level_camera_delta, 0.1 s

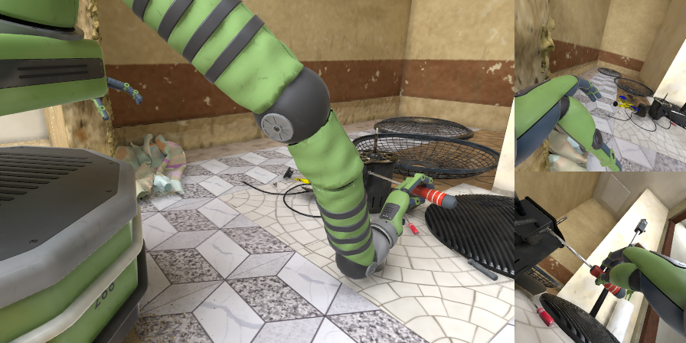R 388 354 737, 82 30 49, 17 -94 30, 19, tips 21 68 140, 23 103 143, 6 100 145. L -391 146 998, 75 64 -15, -39 24 -89, 118, tips 15 27 141, 23 -110 144, 6 -110 144. Camera 452, 0 33 95, 100 0 0

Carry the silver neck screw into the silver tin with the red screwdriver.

R501500498500500500485t503522489i500487501m500487499 L500500500
